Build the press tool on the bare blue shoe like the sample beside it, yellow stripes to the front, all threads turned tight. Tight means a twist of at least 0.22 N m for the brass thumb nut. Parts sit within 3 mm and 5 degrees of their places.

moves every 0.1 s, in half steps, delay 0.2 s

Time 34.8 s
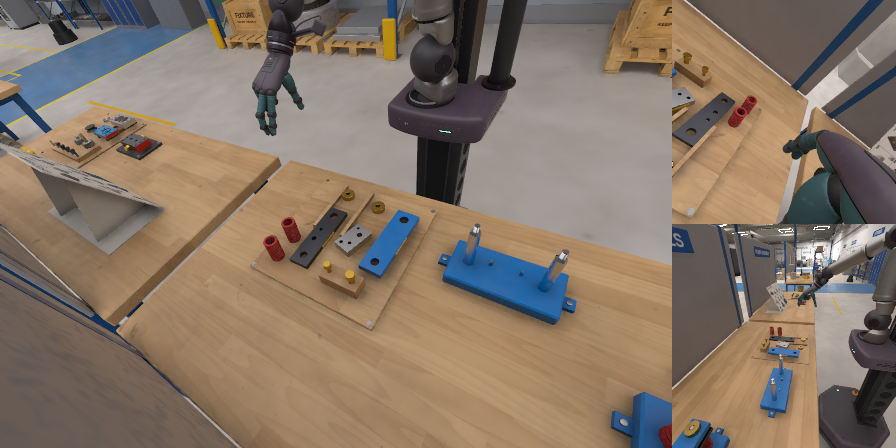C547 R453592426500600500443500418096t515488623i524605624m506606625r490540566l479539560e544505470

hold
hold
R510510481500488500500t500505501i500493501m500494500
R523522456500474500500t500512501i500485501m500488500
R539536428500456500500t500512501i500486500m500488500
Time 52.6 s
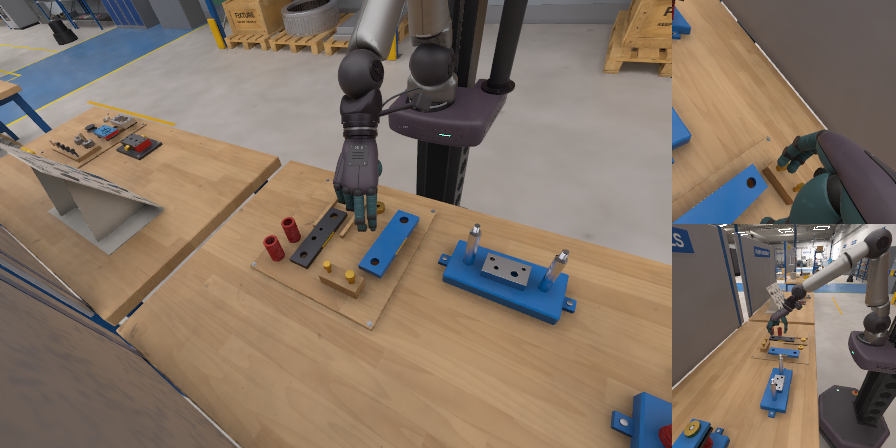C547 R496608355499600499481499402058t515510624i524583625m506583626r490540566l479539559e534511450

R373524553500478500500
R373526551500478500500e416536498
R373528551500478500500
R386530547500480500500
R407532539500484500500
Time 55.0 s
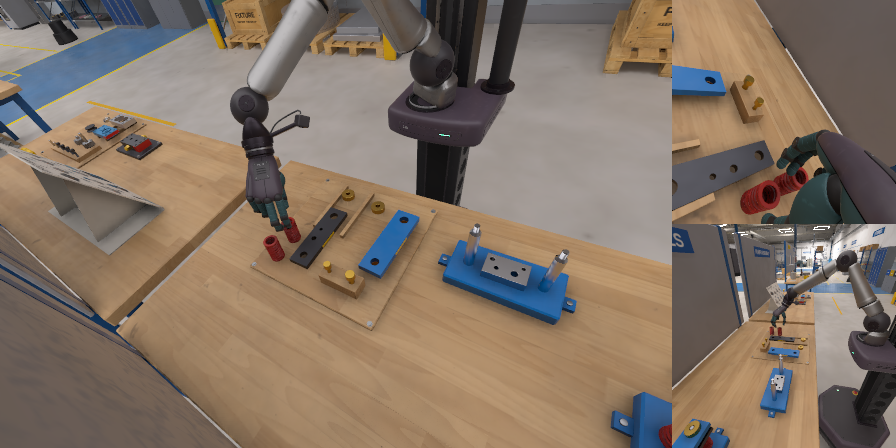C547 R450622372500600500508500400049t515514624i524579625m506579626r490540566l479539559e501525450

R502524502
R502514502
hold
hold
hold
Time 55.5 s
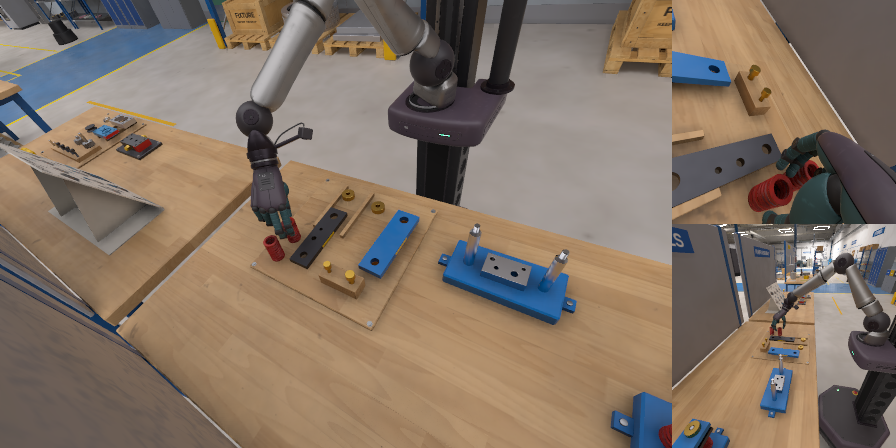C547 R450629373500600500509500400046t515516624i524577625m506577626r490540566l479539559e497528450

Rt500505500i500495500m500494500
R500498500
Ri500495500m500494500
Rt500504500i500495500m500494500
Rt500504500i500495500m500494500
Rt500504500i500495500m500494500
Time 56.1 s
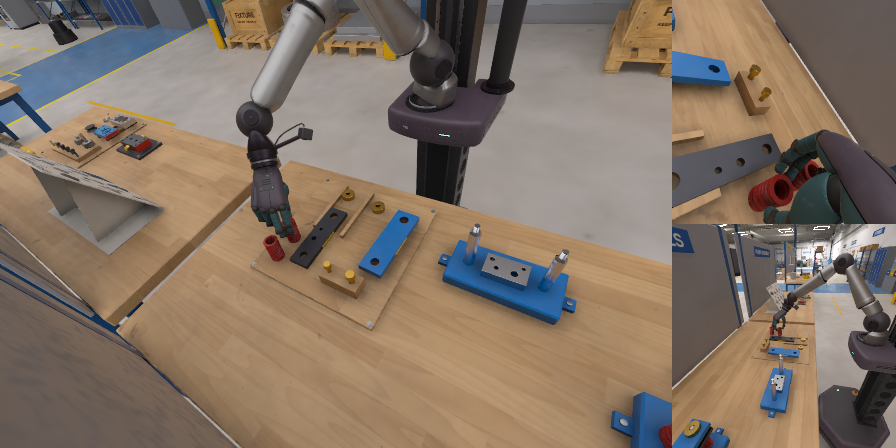C547 R450629372500600500508500400035t515521624i524572625m506571626r490540566l479539559e497528450

Rt500505500i500495500m500494500
Rt500506499i500497499m500496498
Rt501519495i499492498m500491496r500501498l500500498
Rt503532488i498486495m499486493r500500497
R502494502t504535486i498483494m499483492r500500497l501500497
R504476500i497482494m499481492r500500497
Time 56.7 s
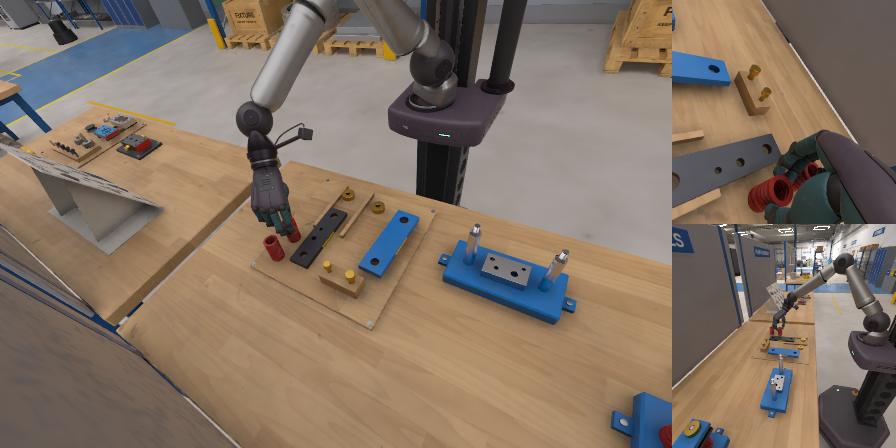C547 R450629372500600500508500400026t515524625i524566625m506565626r490540565l478540559e497528450

R510450499t502530489i497483495m500483493r500500497l501501498
R532424488t501524492i498487496m500486494r500500497l501501498
R559410477r500500497l500500498
R589414464502498500500t502528490i498485495m500485493l500500498
R608424459t502531489i497484495m500484493r500501497l500500498
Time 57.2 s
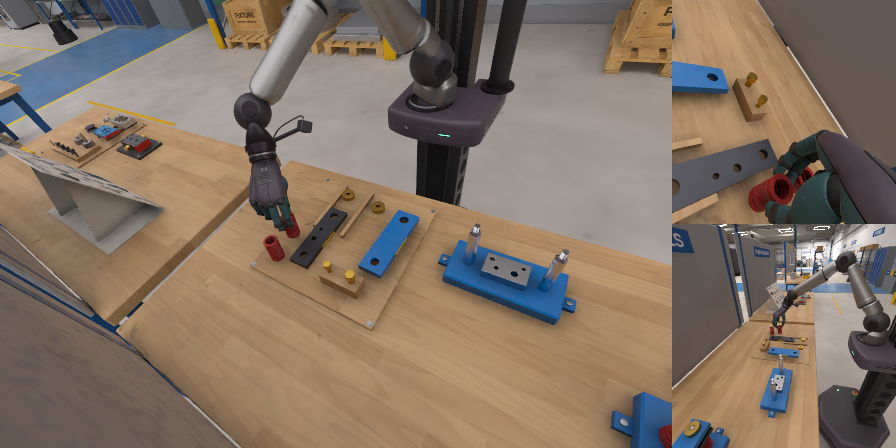C547 R451622372500600499508499400025t516526624i524566625m506565626r490540560l479540555e501525451

R618440454t502534486i497482494m500482492l500501498
R623448452
R625456451500498500500r499501499l500501499
R627462449
R629466449
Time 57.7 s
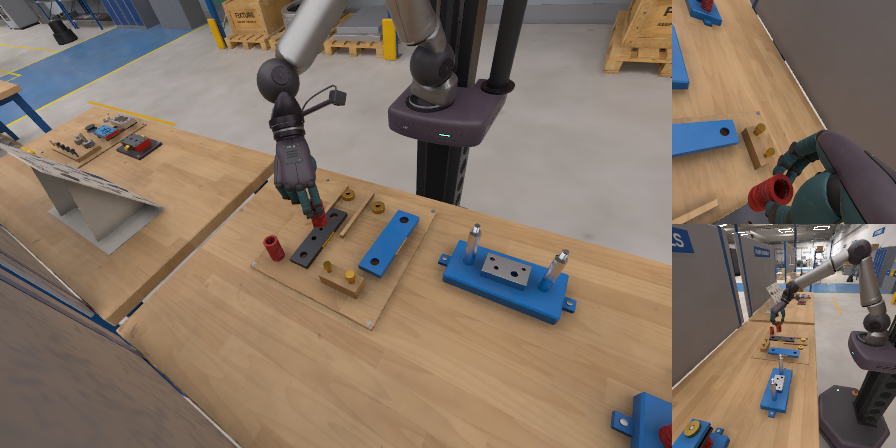C547 R473607363500600500509500400024t516526624i524566625m507565626r490541557l478541552e517516451

R629468449498498498500r500502499
R629468451
R629470451
R629470451500498500500
R627470449
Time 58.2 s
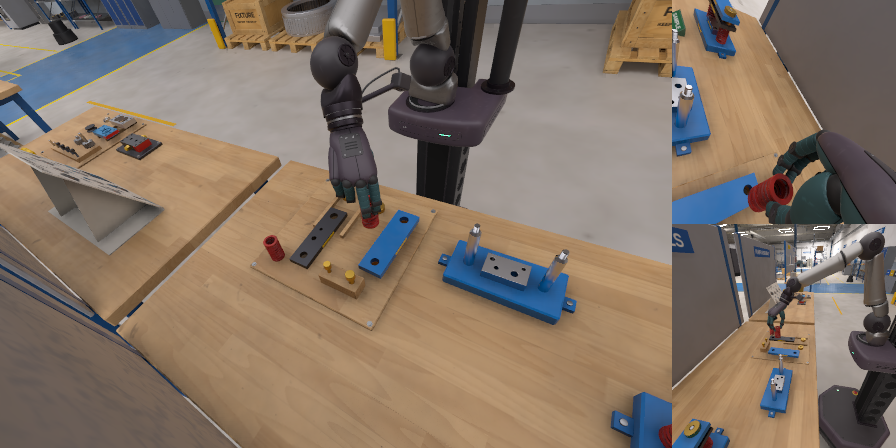C547 R501600352500600500510500401024t515526624i525566625m507565626r490543556l478542551e529511451

R627470449
R627472449
R629472449498498500500
R629474449
R629476451
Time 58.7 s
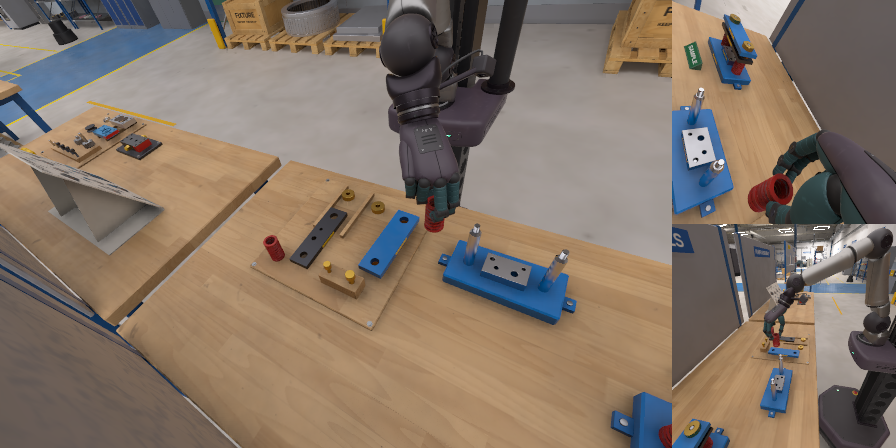C547 R528594340500600500511500401024t515526624i525566625m507565626r490543556l478542551e538510448

R629480451
R629486451
R625494451500498500500
R604512460
R576524471
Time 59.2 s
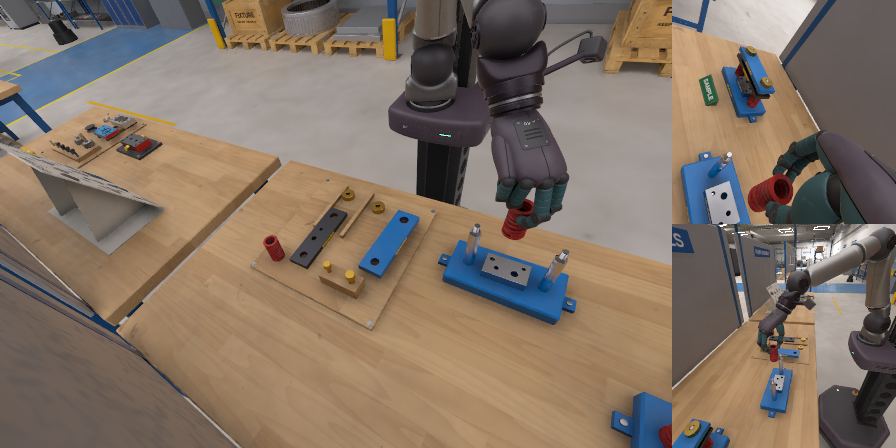C547 R556590329500600500512500401024t515526624i525566625m507565626r490543556l478542551e545512441

R542522487
R519510496
hold
Rt504534487
hold
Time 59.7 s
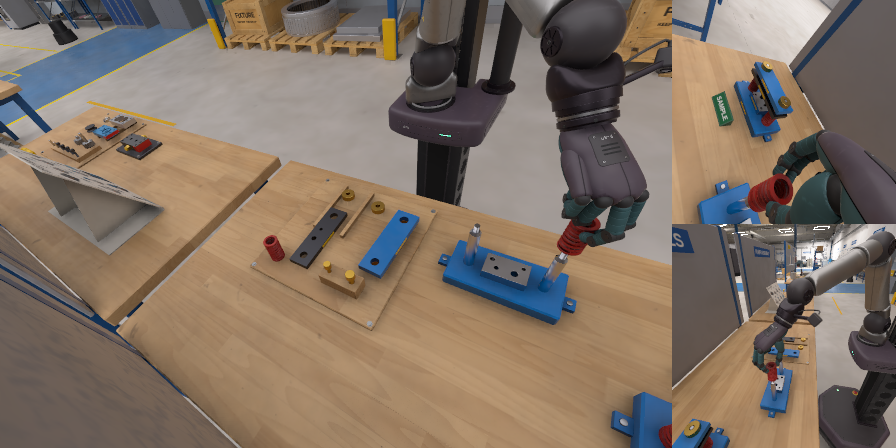C547 R572593322500600500513500401024t515526624i525566625m507565626r490543556l478542551e551515433

hold
hold
R498498504
R495498505
hold
hold
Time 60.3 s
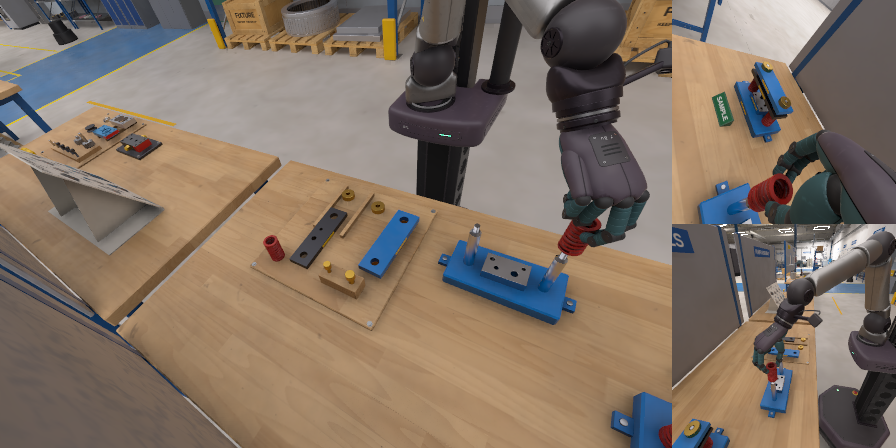C547 R572594322500600500513500401024t516526624i525566625m507565626r490543556l478542551e551516433

hold
hold
R498512502
R496528502498500500500
R496546502
R498554502
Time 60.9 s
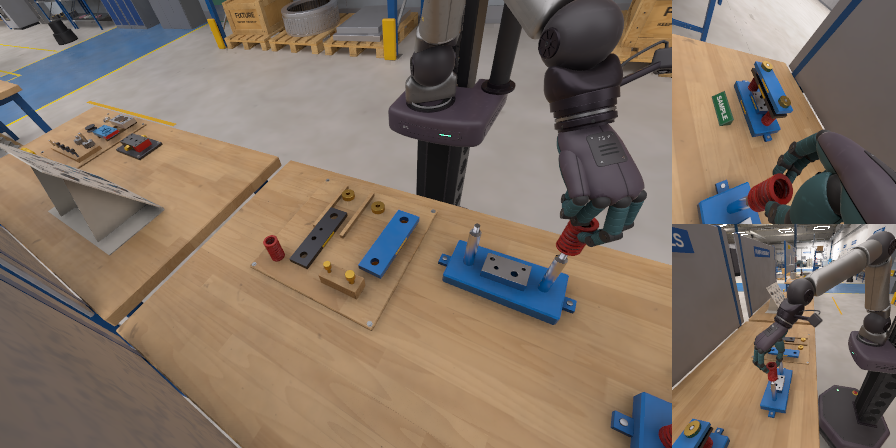C547 R572594322500600500513500401024t516526624i525566625m507565626r490543556l478542551e551515433

R500572502
R500590502
R500600504
R500596504
R500574504
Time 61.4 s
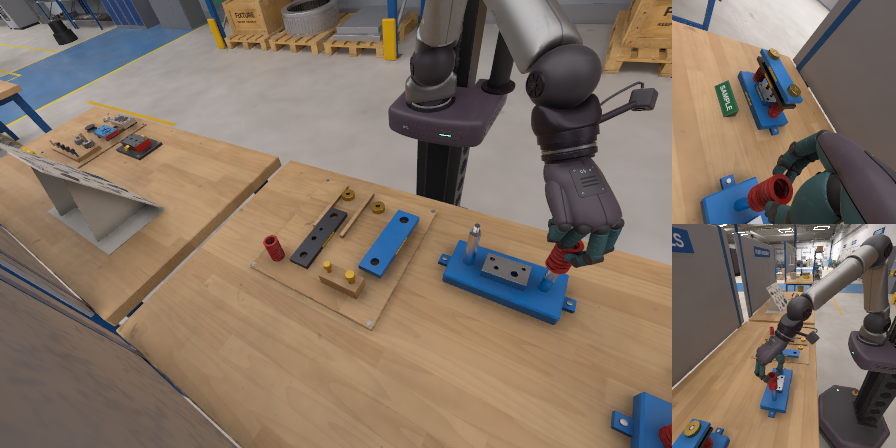C547 R571608322500600499513500401024t516526624i525566625m507565626r490543556l478542551e551518428

R500552504
R500524502
hold
hold
R500498504
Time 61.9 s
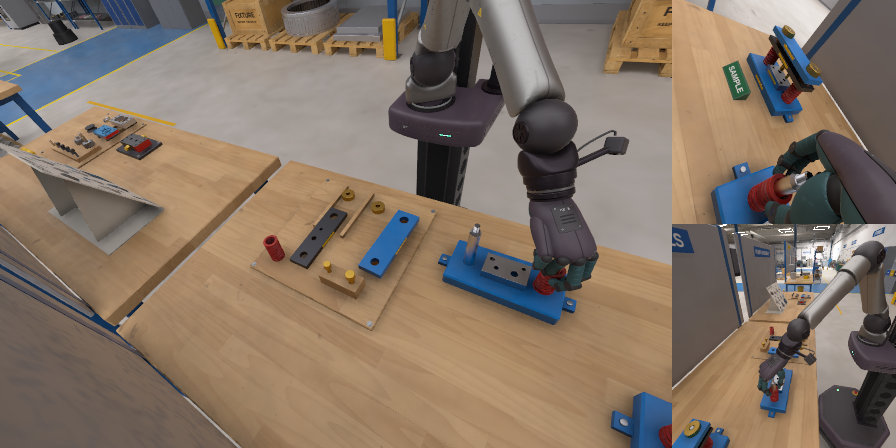C547 R571623322500600499513499401024t516526624i525566625m507565626r490543556l478542551e552522422

hold
Rt501526491i497486495m499486494
R500498502t500509498i499495499m500495498
Rt500499500i500501500m500501500
Rt500497500i500503500m500503500
Rt500496500i500505500m500505500
Rt500490499i500512499m500513499r500498504l500499501
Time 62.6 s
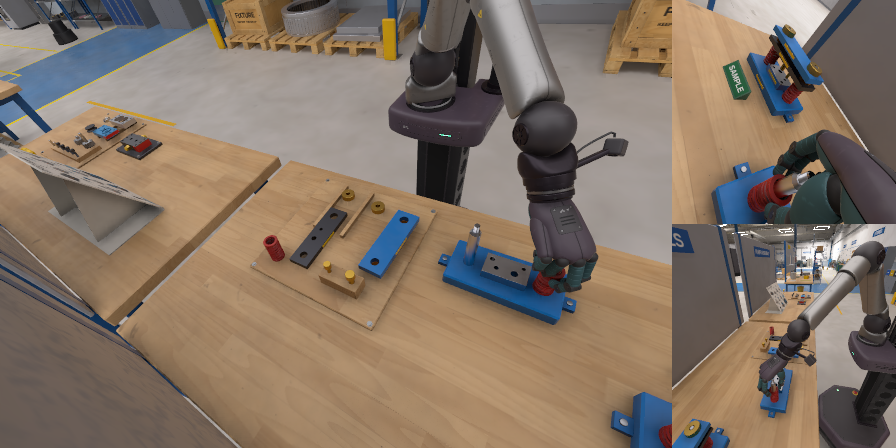C547 R571624322500600499513499401028t516523625i525567626m507566626r490543556l478542551e552522422

Rt499492500i500509500m500510500l501498505
Rt499496500i499505500r500498507l500499504
R500494504t499500500i499500500m500501500r500500504l500499502
R500474504t500502500r500500503l500500502
R496446503m500499500r500500502
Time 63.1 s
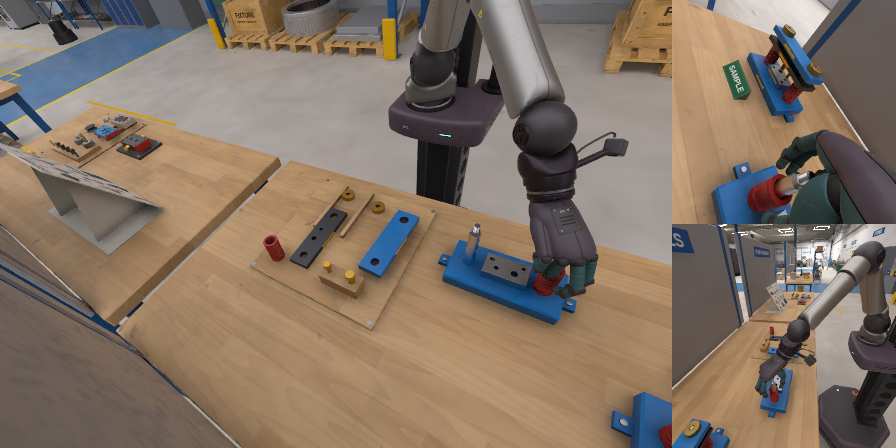C547 R572624322500600499513499401048t515515624i524578625m507578626r490541562l478540555e552522422

R485416506498502500500r500500502
R466398512500504500500r500500502l500500502
R435408522500506500500
R404430531500510498500r500499501
R381460538500512498500l501500501
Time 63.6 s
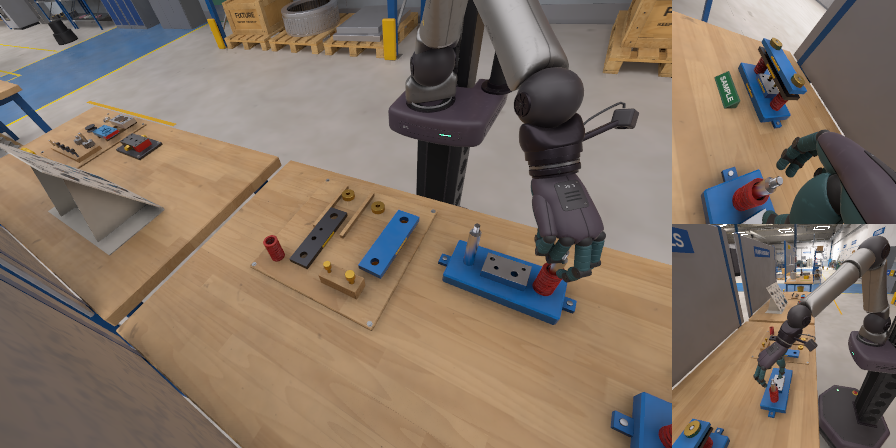C547 R568610323500600499512499401046t515516624i524577625m507577626r490541565l478540558e550518428

R370476539500512500500
R370488541502512500500
R368494541500512500500l500499501
R368502541500512500500
R368504541500512500500
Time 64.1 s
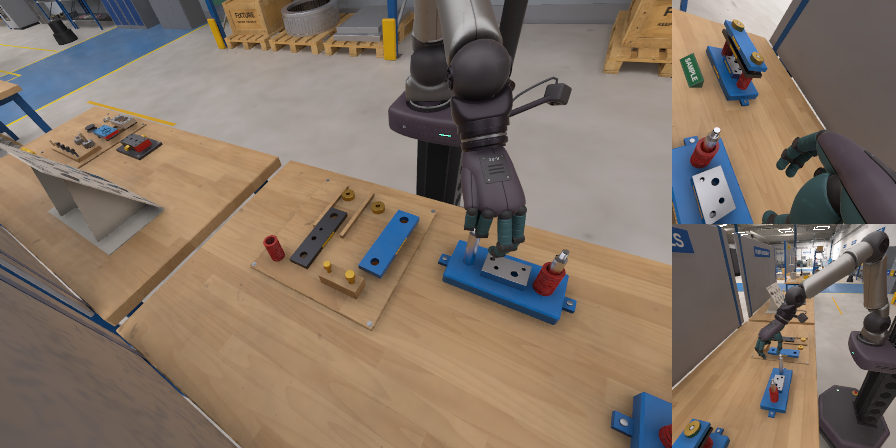C547 R543602330500600499503499400046t515516624i524577625m507577626r490540566l479540559e542514438

R370508541502512500500e468500516
R368510541500514500500
R368510541500514502500
R368510541500512502500
R368510543500512500500
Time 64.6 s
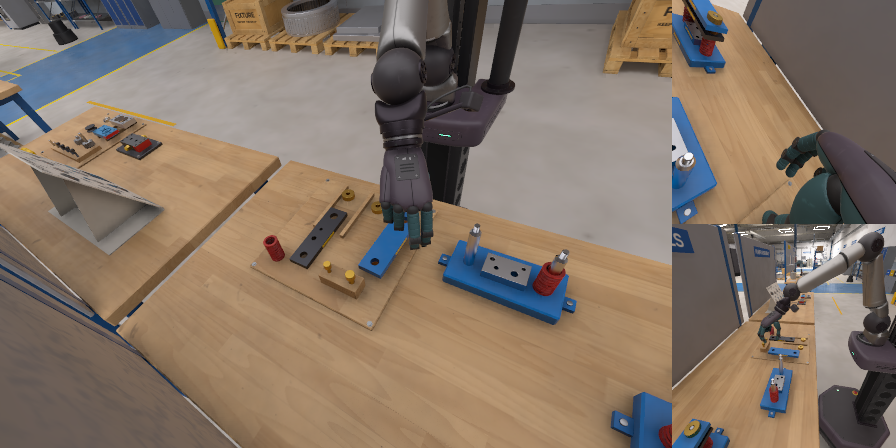C547 R515604339501600499494499400046t515516624i524577625m507577626r490540566l478539560e534513443

R368510541500512500500
R368510541500514500500
R370512541500512500500
R370512541500512500500
R370514541500512500500
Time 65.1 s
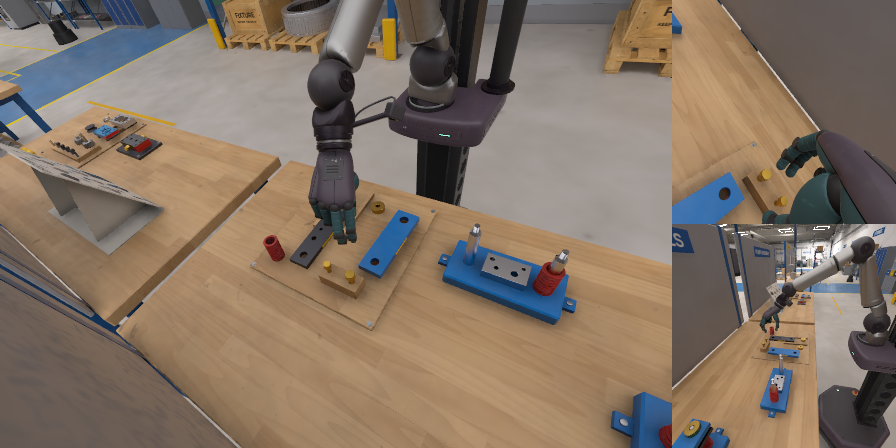C547 R486607347500600500484500401046t515516624i524577625m507577626r490540566l478539560e524515445

R370516541500514500500
R370522541500514502500
R372528539500512502500
R379536538500512500500
R402542530500510500500
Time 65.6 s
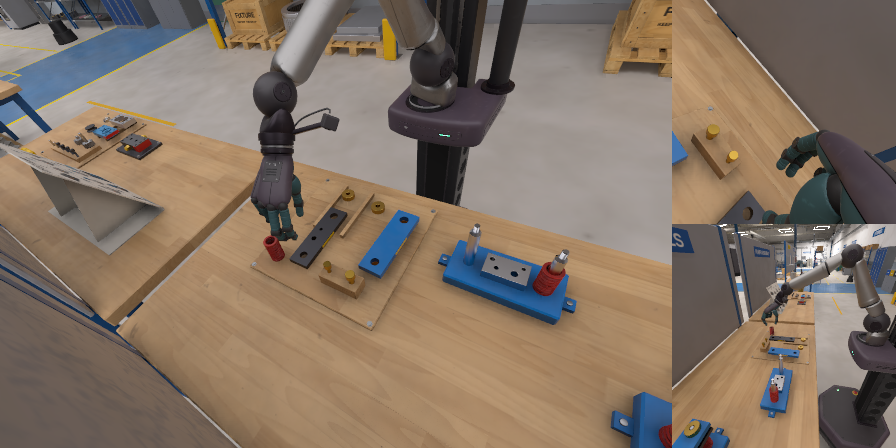C547 R458610355500600500475500403046t515516624i523577625m507577626r490540566l478539560e512520446

R431546524
R464534512
hold
hold
hold
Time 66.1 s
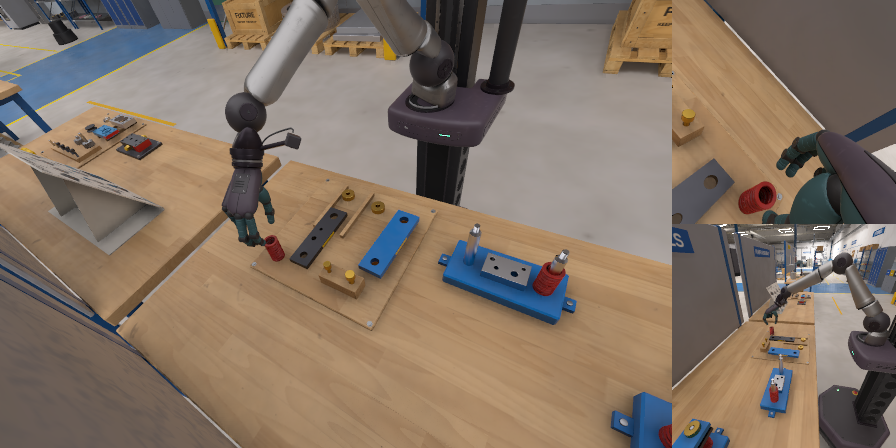C547 R440619360500600500470500405046t515516624i523577625m507577626r490540566l478539560e500527445

hold
R502498502
R504498502
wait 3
R502516500
R502532500
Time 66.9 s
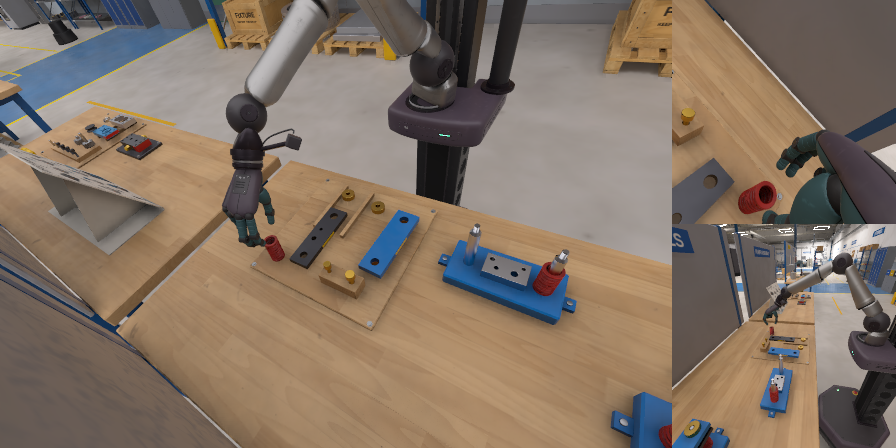C547 R441619360500600500470500405046t515516624i523577625m507577626r490540566l478539560e500527445

R502544500
R500540500
R502532502
R502526502
hold
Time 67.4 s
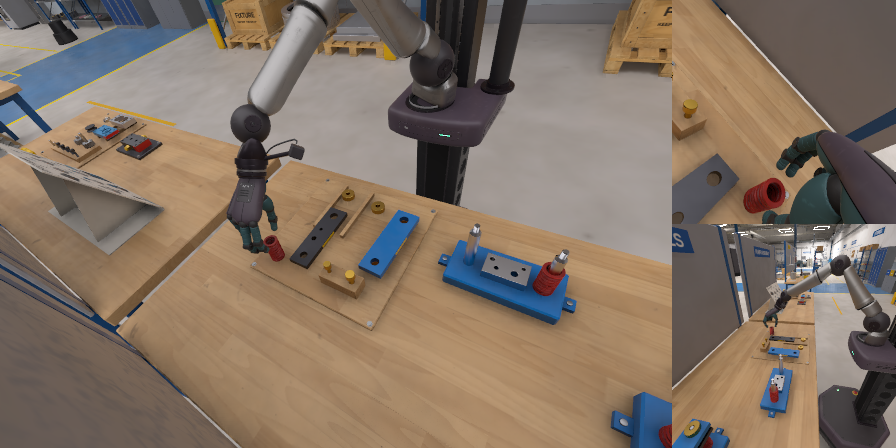C547 R441625360500600500470500405046t515516624i523577625m507577626r490540566l478539560e497530444

hold
hold
hold
Rt500505500i500496500m500494500
hold
Ri500496500m500494500
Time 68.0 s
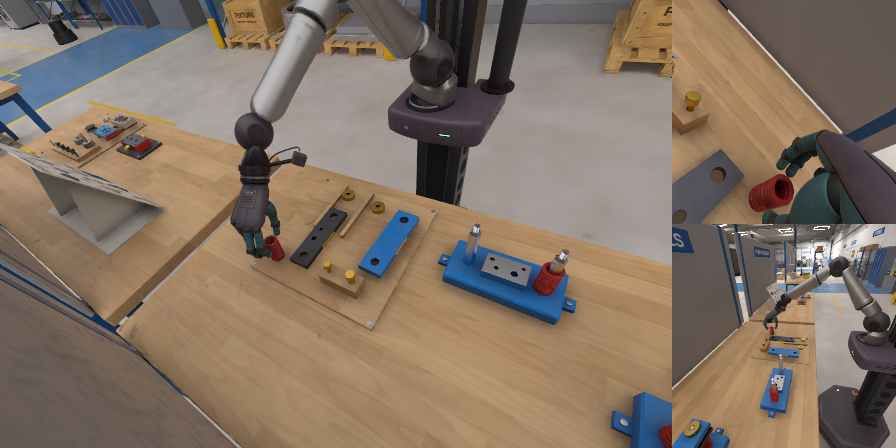C547 R441629360500600500470500405045t515517624i523577625m507577626r490540566l478539560e496531444

Rt500504500i500496500m500494500
Ri500496500m500494500
Rt500504500i500496500m500494499
Rt500504500i500496500m500500499
Rt500499500i500496500
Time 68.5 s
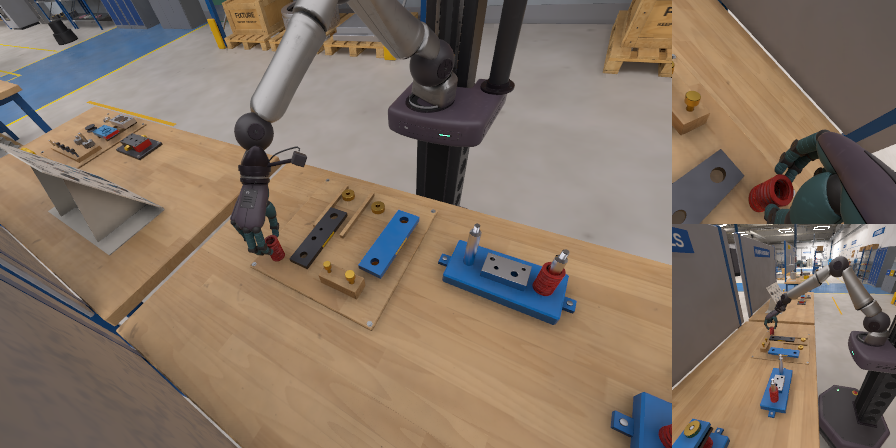C547 R441629360500600500470500405031t515523624i523570625m507567626r490540566l478539560e496531444

Ri500496501
Rt500507499i500498500m500496499
Rt501521495i499493498m499490497r500501498l501501498
Rt502527492i498489496m499488496r500500497
R504488500500502500500r500500497l501501497
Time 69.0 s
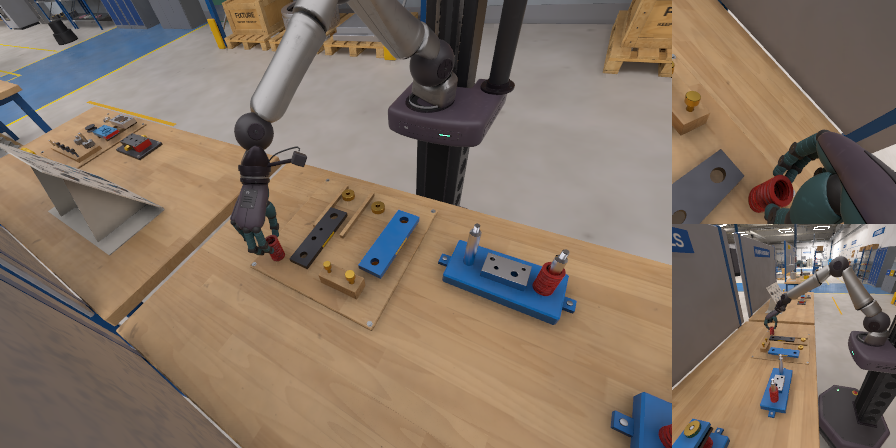C547 R441629360500600500470500405028t515524624i524567626m507567625r490540566l478539560e496531444

R506468501t502525492i499487496m500487495r500500497
R525446497500510500500t502526492i499487496m500486495r500500497l500500498
R556430491500520500500t502526491r500500497l500500498
R591428483500532500500t503529490i498486496r500500497l500500498
R611434479500538500500t503532488i497485495m499484493r500501497l500501498
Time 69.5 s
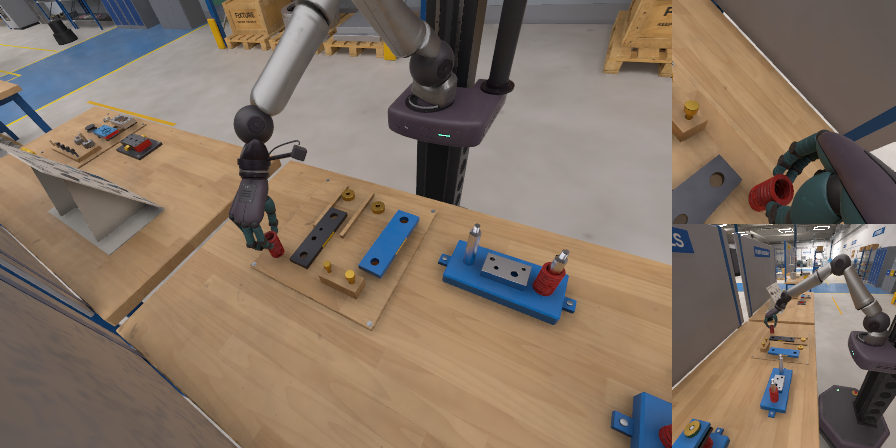C547 R443624360500600500467500406025t515526624i524566625m506566625r490540561l479540556e499529444

R619444478500542500500t503534486i497483494m499482492l500501498
R621452478500544500500r500501498l500501498
R623456479500544500500l500501498e635468482
R626458477500546500500r500501499e622476494
R626460477500546500500e611484499
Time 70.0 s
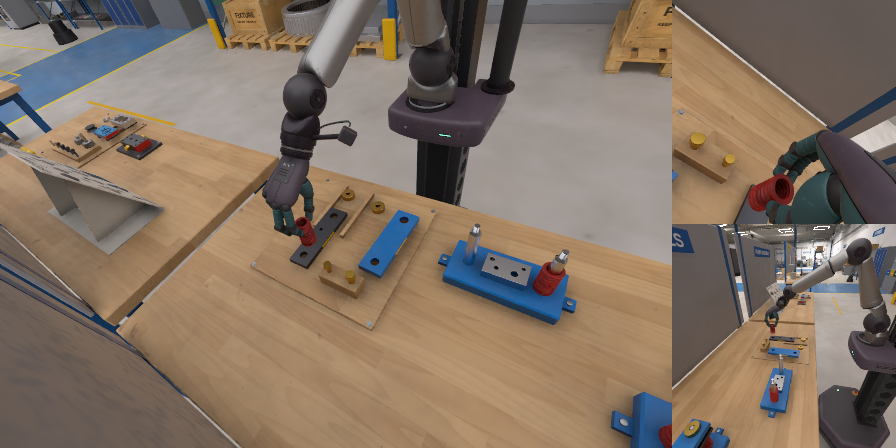C547 R466611355500600500441500419024t515527624i524566625m505566625r490541557l478541552e526516439

R626460477500548502500e605492499
R628462477500548502500r499501499e599498498
R630464475500548500500
R630464475500546500500
R630466475500546500500
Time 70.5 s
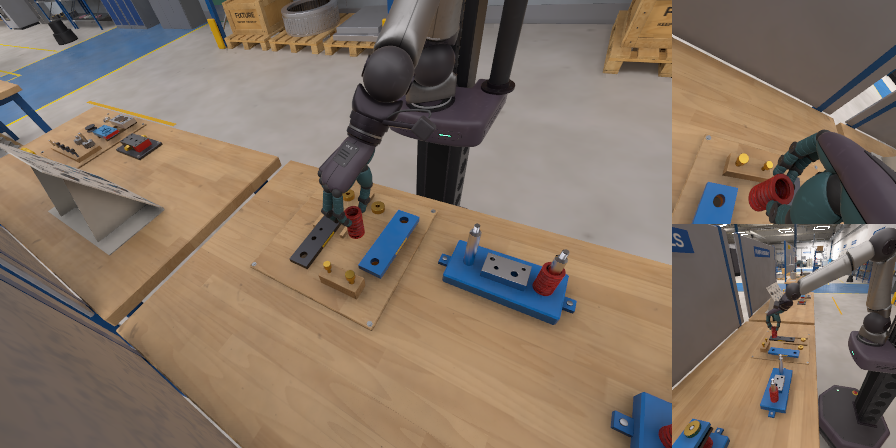C547 R493603350499600500417499444024t515527624i524566625m505566625r490542556l478542551e550513439

R630466477500546500500
R630468477500548500500
R632470478500548500500
R632474478500548500500
R623480479500544500500
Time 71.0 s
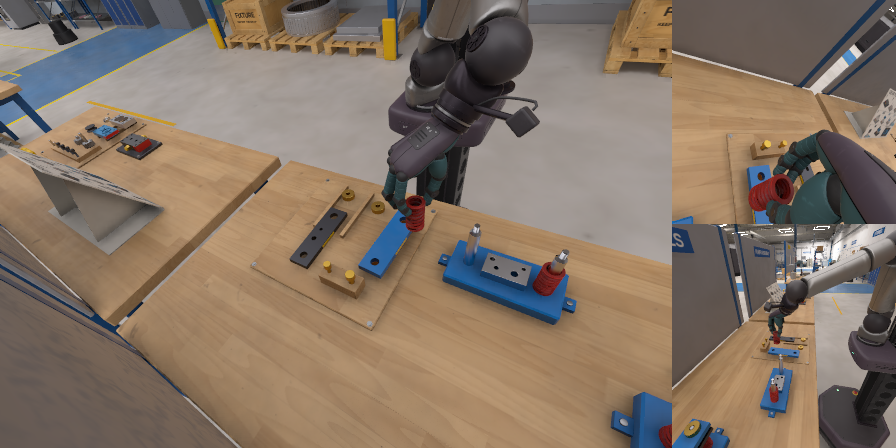C547 R521596344499600499403499475024t515527624i524566625m505566625r490543556l478542551e565515437

R603490482500536498500
R572498489500526498500
R539502495
hold
hold
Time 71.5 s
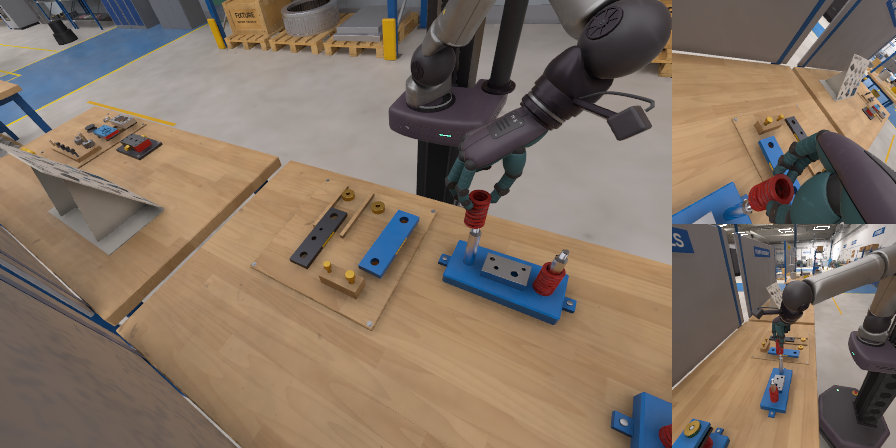C547 R543593340498600499400498503024t515527624i524566625m505566625r490543556l478542551e576522430

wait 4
R498498504
hold
hold
R498496502
hold
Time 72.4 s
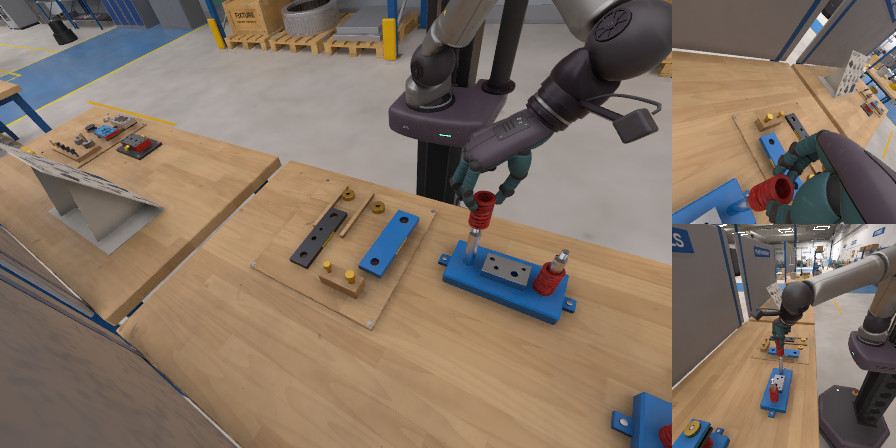C547 R544594340499600500400499504024t515527624i524566625m505566625r490543556l478542551e576523429

hold
R500510504502502500500
R500524504504500500500
R500540504
R500552502502500498500
R500572504t502533487
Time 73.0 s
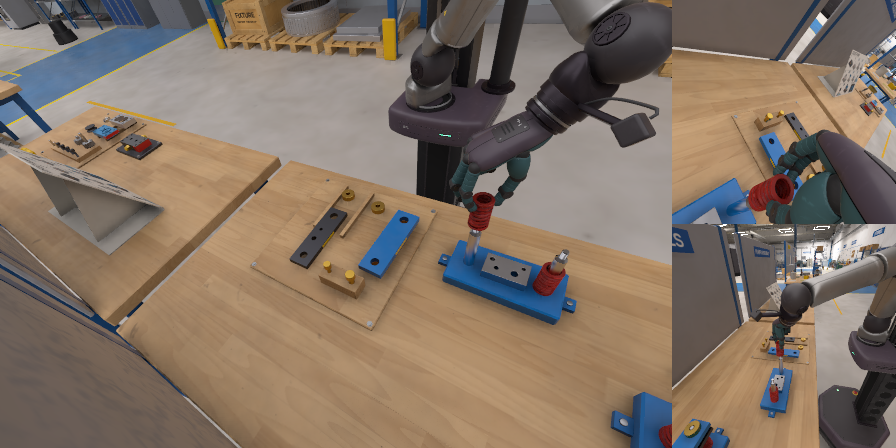C547 R544595340499600501400499505024t515527624i524566625m505566625r490543556l478542551e577523428

R500592504
R500602504
R500600504
R500580502
R500556502
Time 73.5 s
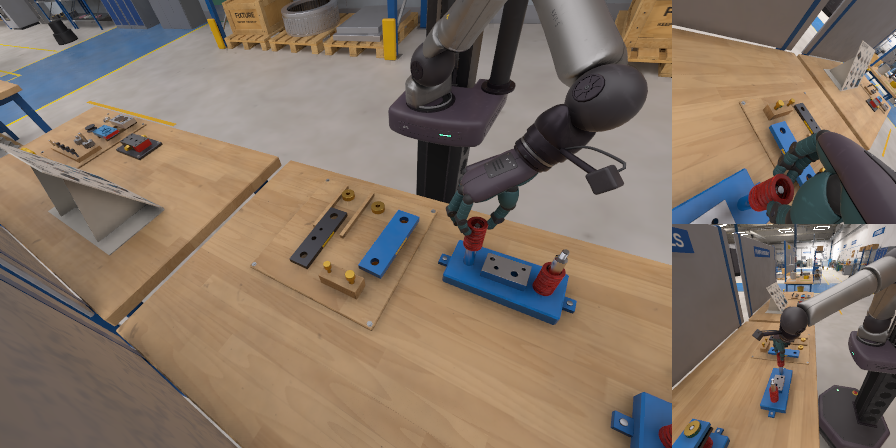C547 R544612340499600502400499505024t515527624i524566625m505566625r490543556l478542551e579527423

R500528504
R500510504
hold
hold
Rt501518495i498491497m500490496
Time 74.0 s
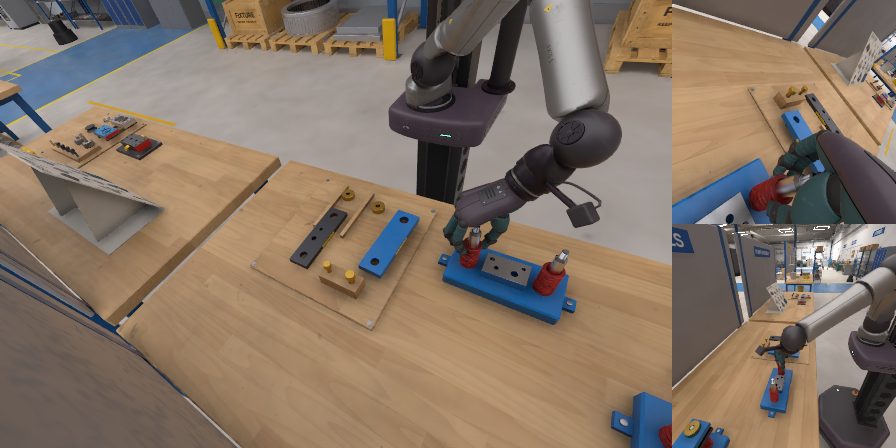C547 R544624340499600502400499505024t514527624i524566625m505566625r490543556l478542551e581531419

Rt501500500i500500501m500499500
Rt500498500i500502500m500502500
Rt500497500i500504500m500504500
Rt500491500i500510500m500510500r500499502l500499501
Rt500481500i500519500m500519500r501497503l500500503
Rt500486500i500514500m501514500r500498506l500499504
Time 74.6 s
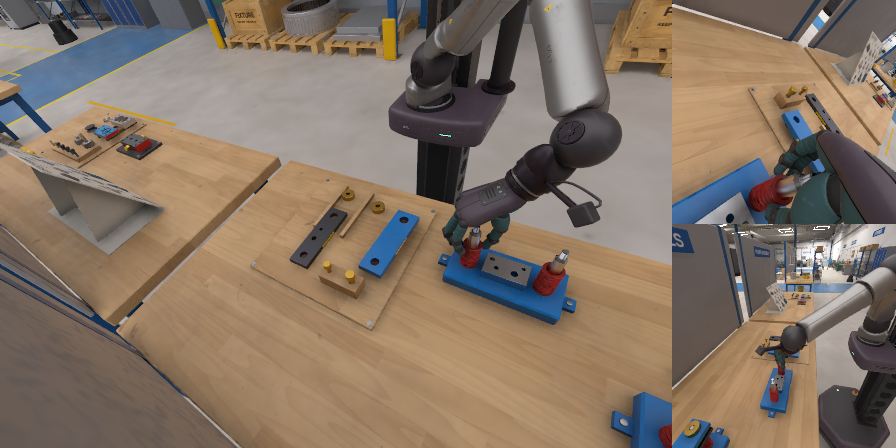C547 R544624340499600502400499505032t515523624i524570626m505570625r490543556l478542551e581531419

Rr500499504
Rt500499500r500500503l501498504
Rr500500502
R500486502r500500502l501499503
R500464502r500500502
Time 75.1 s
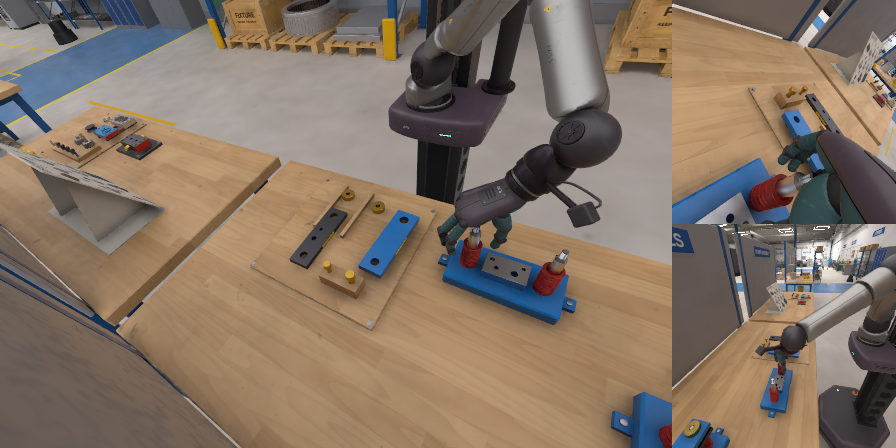C547 R544624340499600502400499505063t514508625i524585626m506586625r490540562l478540557e581531419

R498432502r500500502
R495402505r500500502l500500501
R481386510500504500500
R462382518500508502500
R432404528500512502500
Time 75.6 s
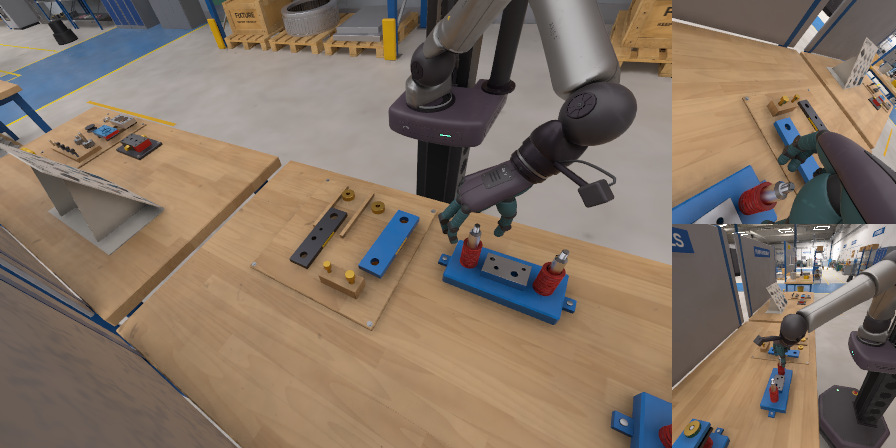C547 R544612340499600502400499504063t514508625i524585626m506586625r490540566l479539559e579528422

R409434539500518500500
R390472547500520500500
R381502550500522500500
R381526550498522500500
R383540548498522500500
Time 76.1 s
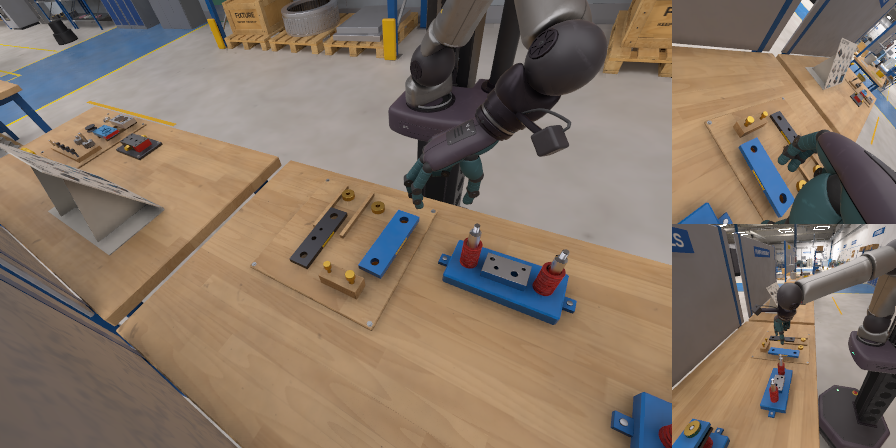C547 R527597346499600502401499516063t514508625i524585626m506586625r490540566l479539560e573522428

R388550547498522502500
R390556547500522502500
R392560547500522502500
R390560547500522500500
R390560545500520500500
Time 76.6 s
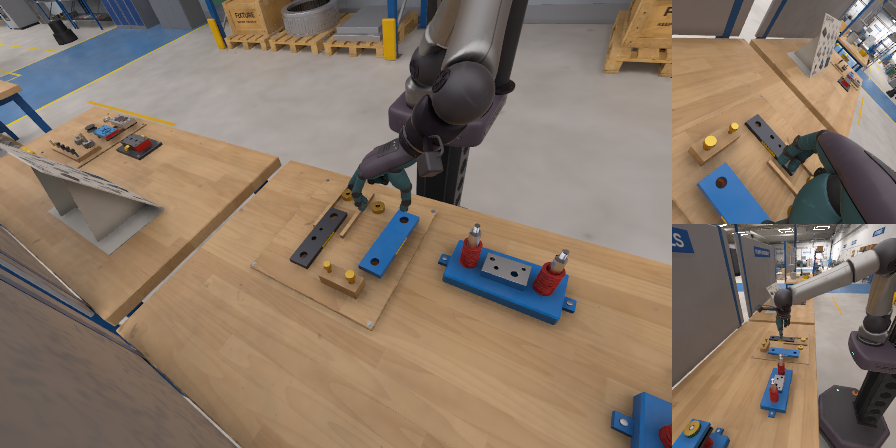C547 R502606356499600501405499532063t514508625i524585626m506586625r490540566l479539560e566522425

R392562545500520500500
R394564546498520502500
R396566546498520502500
R407564539498518502500
R424558531500514500500
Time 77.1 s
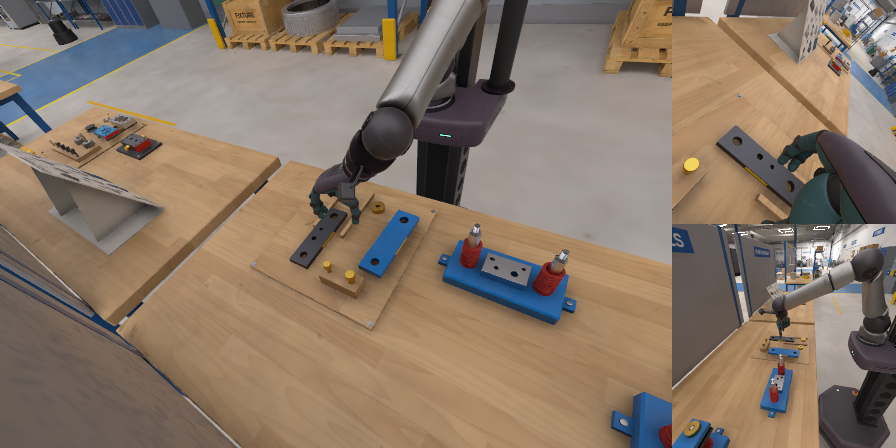C547 R479620365499600501411499546063t514508625i524585626m506586625r490540566l479539560e558527416

R451544522500510500500
R474524513
hold
hold
hold
